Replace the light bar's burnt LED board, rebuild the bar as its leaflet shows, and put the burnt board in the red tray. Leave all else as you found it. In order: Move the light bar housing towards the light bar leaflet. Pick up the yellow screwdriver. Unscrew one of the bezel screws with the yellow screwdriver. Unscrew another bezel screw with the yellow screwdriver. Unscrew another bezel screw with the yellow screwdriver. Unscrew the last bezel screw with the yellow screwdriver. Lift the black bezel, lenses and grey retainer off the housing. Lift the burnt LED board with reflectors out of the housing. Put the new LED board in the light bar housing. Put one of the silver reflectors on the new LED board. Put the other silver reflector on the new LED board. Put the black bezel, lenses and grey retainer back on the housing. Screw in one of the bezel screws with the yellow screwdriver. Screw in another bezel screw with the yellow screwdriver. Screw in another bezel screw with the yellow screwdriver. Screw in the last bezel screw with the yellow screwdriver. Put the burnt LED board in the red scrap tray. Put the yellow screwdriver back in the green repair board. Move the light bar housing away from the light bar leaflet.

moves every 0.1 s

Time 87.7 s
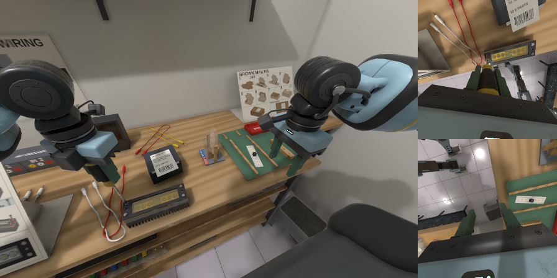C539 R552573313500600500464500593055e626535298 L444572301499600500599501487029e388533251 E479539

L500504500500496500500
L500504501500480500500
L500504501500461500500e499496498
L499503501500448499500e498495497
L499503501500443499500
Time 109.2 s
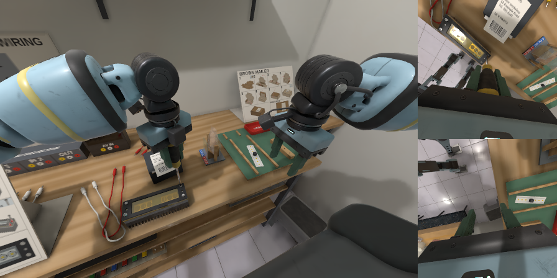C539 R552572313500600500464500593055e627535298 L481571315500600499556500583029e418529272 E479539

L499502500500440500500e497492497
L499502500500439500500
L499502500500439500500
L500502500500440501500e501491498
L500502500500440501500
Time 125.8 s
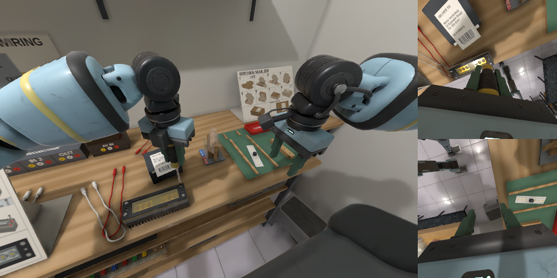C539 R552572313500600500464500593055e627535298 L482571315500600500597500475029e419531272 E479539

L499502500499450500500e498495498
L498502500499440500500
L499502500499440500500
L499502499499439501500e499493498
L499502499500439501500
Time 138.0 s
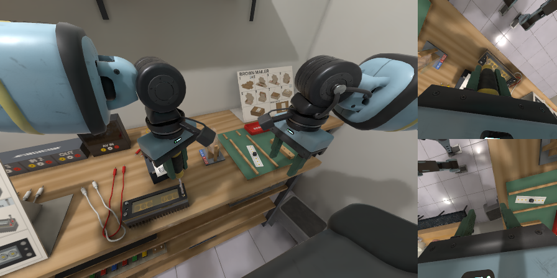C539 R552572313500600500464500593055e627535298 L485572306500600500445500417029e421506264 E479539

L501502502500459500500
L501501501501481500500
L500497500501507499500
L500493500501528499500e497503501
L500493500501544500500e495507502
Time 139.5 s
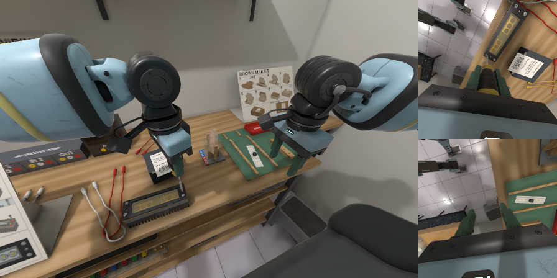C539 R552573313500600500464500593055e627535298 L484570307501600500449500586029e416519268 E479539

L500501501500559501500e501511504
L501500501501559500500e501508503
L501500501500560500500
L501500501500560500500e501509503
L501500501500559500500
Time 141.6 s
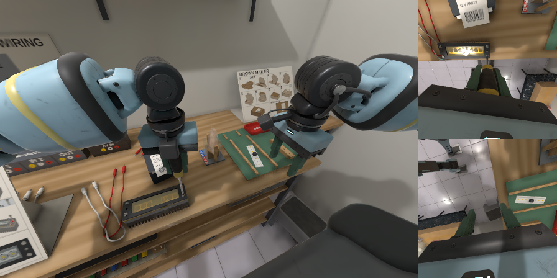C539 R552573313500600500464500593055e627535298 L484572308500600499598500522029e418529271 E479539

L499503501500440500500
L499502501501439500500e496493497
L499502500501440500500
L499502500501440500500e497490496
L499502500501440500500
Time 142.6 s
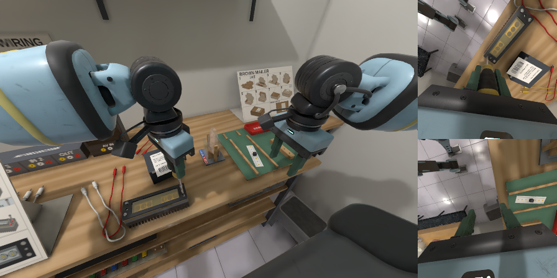C539 R552572313500600500464500593055e626535298 L484572307501600500423501564029e416520268 E479539

L501502500500439500500
L501502500500440500500e504485496
L501502501500440500500
L502502501500440500500
L502502501500440500500e506486496
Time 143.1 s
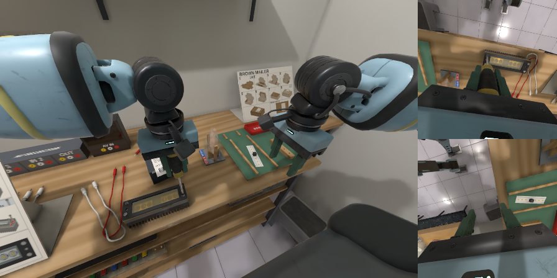C539 R552573313500600500464500593055e627535298 L484572306500600500409500459029e418513266 E479539

L502502501501440500500
L502502501501440500500
L502502501500444500500e508485495
L501502502500459500500
L501501501501481500500
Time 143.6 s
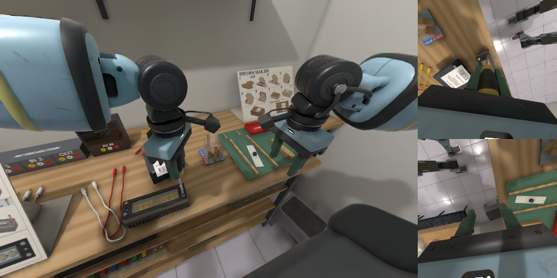C539 R552572313500600500464500593055e626535298 L485571307499600500477499403029e422505264 E479539

L500497501501507499500
L500493500501528499500
L499493500501544499500e493508502
L498498499500555501500e494510503
L499500499500558501500
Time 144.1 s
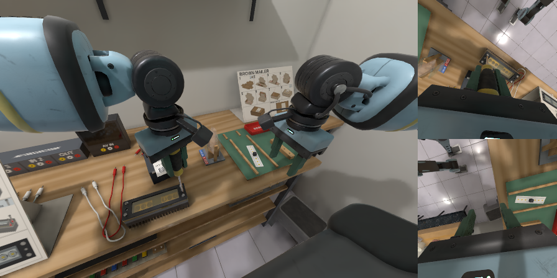C539 R552572313500600500464500593055e627535298 L485570306500600501420500440029e419508264 E479539

L499500500500559500500
L498500500500559500500e495515505
L498501500500559500500
L499500501500559500500e497513504
L499500501500559501500
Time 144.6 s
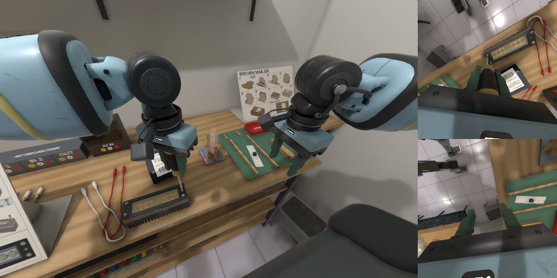C539 R552572313500600500464500593055e627535298 L484570307501600500411501545029e417517267 E479539

L499500501501559501500e499509503
L500500501501560500500
L500500501500560500500
L500501502500559500500e501511504
L500500502500559500500
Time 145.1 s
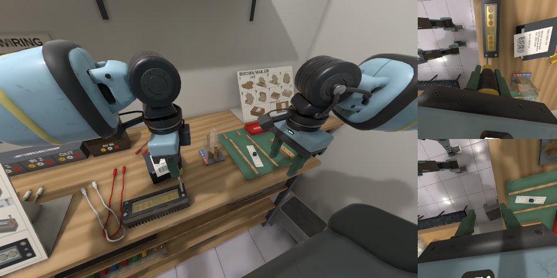C539 R552573313500600500464500593055e627535298 L484570307500600500502500600029e416523269 E479539

L501500501500559500500e500508502
L501500501500559500500
L501500501501560500500
L502500500501560500500e501507502
L502501499500560500500
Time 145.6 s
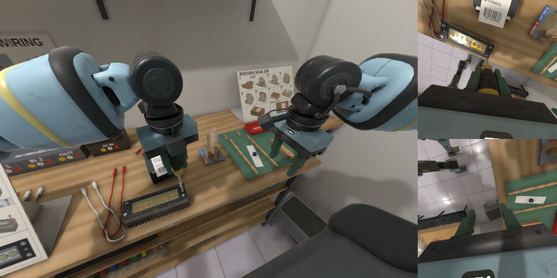C539 R552573313500600500464500593055e627535298 L484570308500600500591500542029e417528271 E479539

L501500500500559500500e502505502
L501500500500556500500
L501501500500544500500
L501502500500529500500
L500504500500515500500
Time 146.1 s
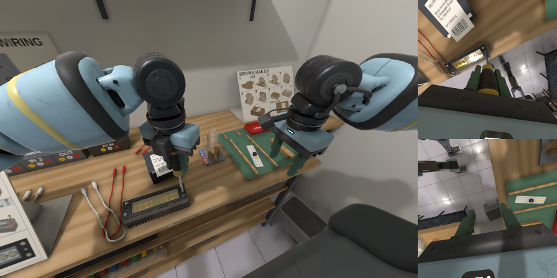C539 R552572313500600500464500593055e627535298 L485570308499600499594500465029e418531272 E479539

L500506499
L500505500
hold
hold
L500503501501480500500e497497498
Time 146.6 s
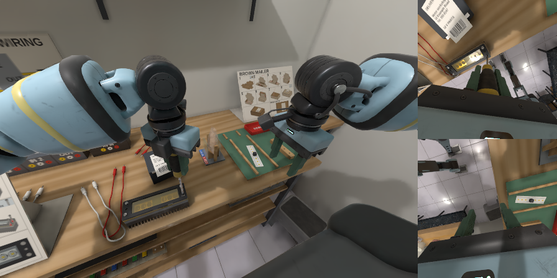C539 R552572313500600500464500593055e626535298 L485571308499600499594500466029e418532272 E479539

L499503501501459500500
L499503501501447500500
L499503501501442500500e498493498
L498503501500440500500
L498503501500440500500
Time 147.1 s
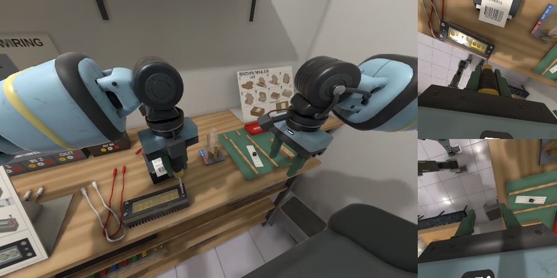C539 R552573313500600500464500593055e626535298 L484572308500600499579501561029e417529271 E479539

L499502501501439500500e496491497
L499502500501439500500
L499502500501439500500
L499502500500440500500e498492497
L500502500500440500500
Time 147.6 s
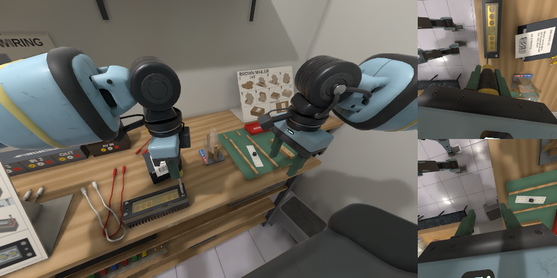C539 R552572313500600500464500593055e627535298 L484572307501600499490501600029e416525270 E479539

L500502500500439501500e500487496
L500502500500440501500
L500502500501440500500
L501502500501440500500e500489496
L501502500500439500500
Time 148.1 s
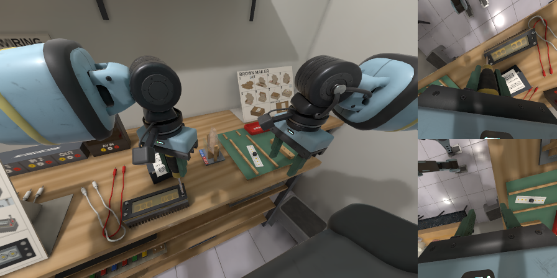C539 R552572313500600500464500593055e627535298 L484571306501600500403501524029e416519268 E479539

L501502501500439501500e503487496
L502502501500440500500
L501502501500440500500e505485496
L502502501500440500500
L502502501500440500500e507485496
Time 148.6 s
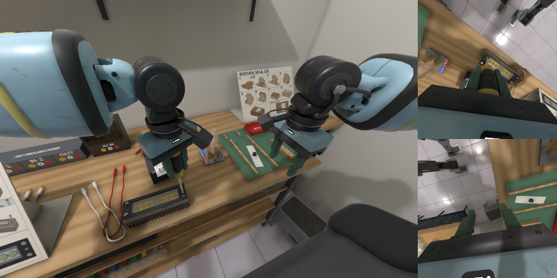C539 R552573313500600500464500593055e627535298 L485572307500600500436500423029e419512266 E479539

L502502501500443500500
L501502501501459500500
L501501501501481500500
L500497501500507499500
L500493501500528499500e497503500
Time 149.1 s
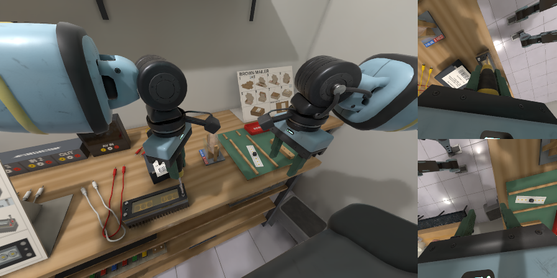C539 R552572313500600500464500593055e626535298 L485571307500600500466500406029e421508265 E479539

L499493500501544499500e495506501
L499497499501554500500e494511503
L498500499500559501500
L498501500500559501500e496514505
L499500500500559500500
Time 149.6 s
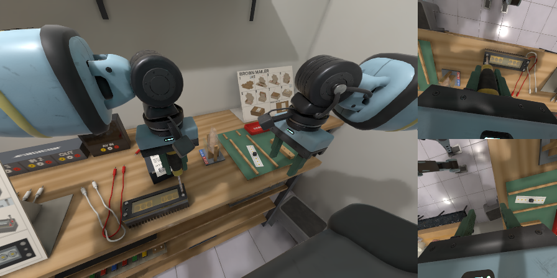C539 R552572313500600500464500593055e627535298 L484570307500600501402500480029e418514266 E479539

L499500500500560500500e497513504
L498501500500559500500
L498500501500559500500e497512503
L499500502501559500500
L500500501501560500500e501510504
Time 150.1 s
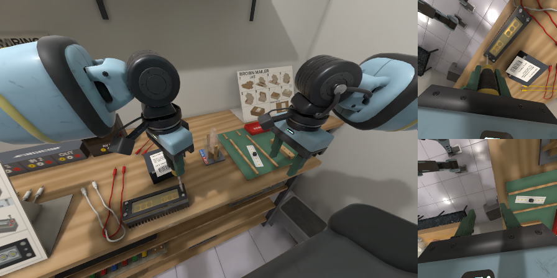C539 R552572313500600500464500593055e627535298 L484570307501600500431500572029e416521268 E479539

L500501501500560501500
L500500501500559500500e501509503
L500500502500559500500
L501499502501559500500e502507503
L501500501501559500500
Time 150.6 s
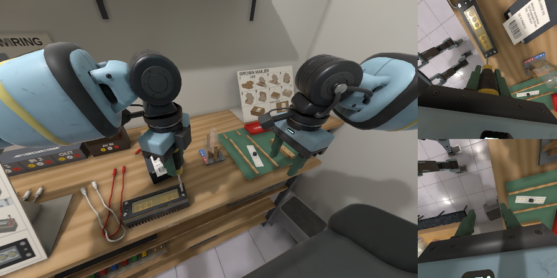C539 R552572313500600500464500593055e627535298 L484569308500600500544500590029e417526270 E479539

L501501500500559500500
L501501500500560500500e501507502
L502500500501560500500
L502500500501559500500
L502500499500557500500e502506502
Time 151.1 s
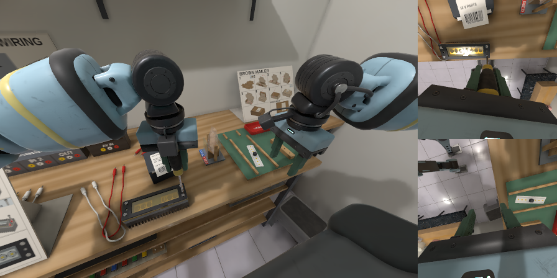C539 R552572313500600500464500593055e627535298 L485570308500600500600500499029e418530272 E479539

L501501500500544500500
L500502500500529500500
L500504500500514500500
L500506500500505500500
L500505500
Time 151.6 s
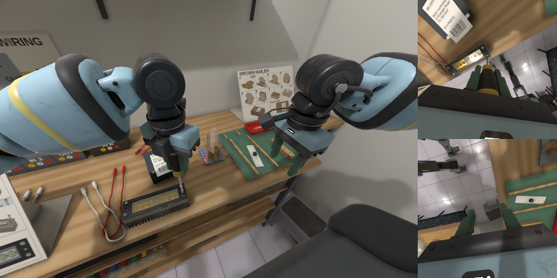C539 R552572313500600500464500593055e627535298 L485571308500600499593500462029e418532272 E479539

hold
hold
L500504501500474500500e498483496
L499503502500450500500e496479494
L499503501500440500500
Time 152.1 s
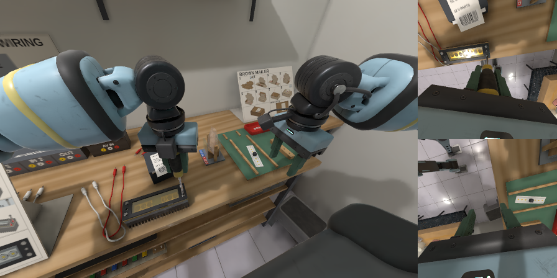C539 R552573313500600500464500593055e626535298 L484572308500600499600500509029e418528271 E479539

L499502501501440500500e498494498
L499502501501440500500
L499502501500440500500e498490496
L499502500501440500500
L499502500501440500500
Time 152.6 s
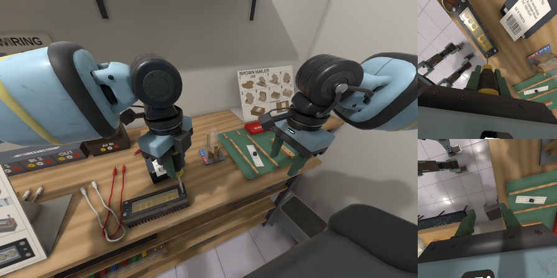C539 R552572313500600500464500593055e627535298 L484571307500600499536501593029e417523269 E479539

L499502500501440500500e499491497
L499502500500440500500
L500502500500443500500
L500502500500446500500
L501502500501445500500
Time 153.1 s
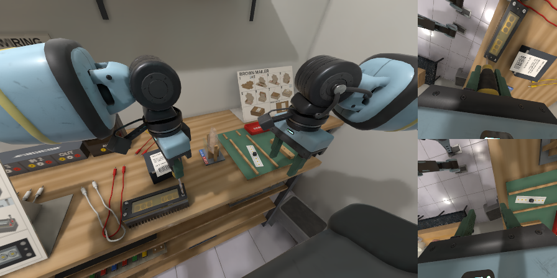C539 R552572313500600500464500593055e626535298 L484571307501600499436501577029e416519268 E479539

L501502500501442500500e502487496
L501502500500440500500
L501502500500440500500
L502502500500441500500e505486496
L502502501500440500500
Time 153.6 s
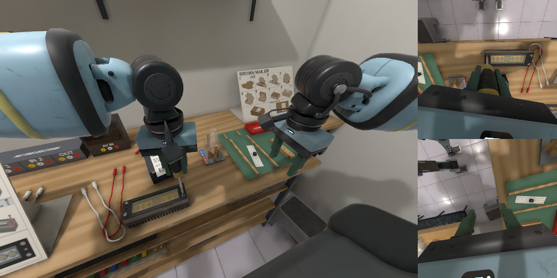C539 R552572313500600500464500593055e627535298 L484571306500600500403500477029e418512266 E479539

L502502501500440500500e507484495
L502502501500441500500
L502502501500440500500
L502502501500441500500e508485495
L501502501500458500500
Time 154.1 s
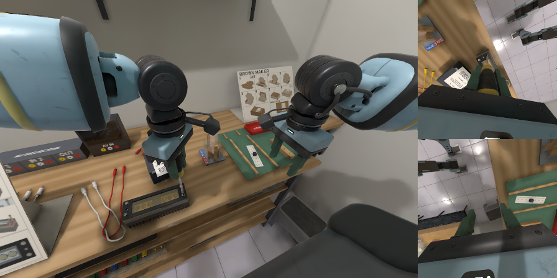C539 R552572313500600500464500593055e627535298 L485572307499600500474500403029e422504264 E479539

L501502501501482500500
hold
hold
L500500501500502499500
L500498501500503499500
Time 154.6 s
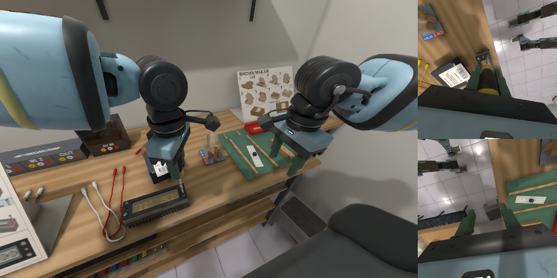C539 R552573313500600500464500593055e626535298 L485572307499600500481500402029e423503263 E479539

L500493500500504500500
L500486499501505500500
L496480497
R499500500 L490478493
R494501499 L478482486500501500500e481489483
